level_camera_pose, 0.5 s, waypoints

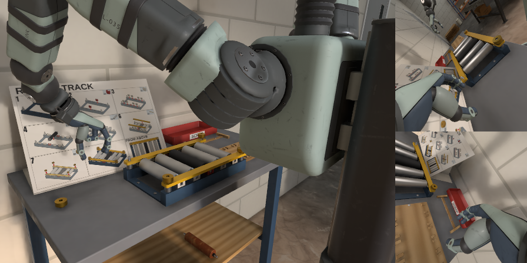R 204 182 1019, 0 100 -1, -93 0 36, 44, tips 12 11 104, 20 68 105, 5 68 105, -8 34 55. L -257 259 643, 1 100 1, -63 1 -78, 47, tips 13 -10 104, 20 -69 105, 6 -69 105, -8 -34 55. Base. Camera 375, 1 29 96, 100 -2 0
R551546505500600499407500536044t500500500i500500500m500500500r500500500 L436565411501600501437501422047t500500500i500500500m500500500r500500500 B500500500

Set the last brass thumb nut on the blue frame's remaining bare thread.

R551545505500600499407500536045r500500499 L420578394501600500449500414047
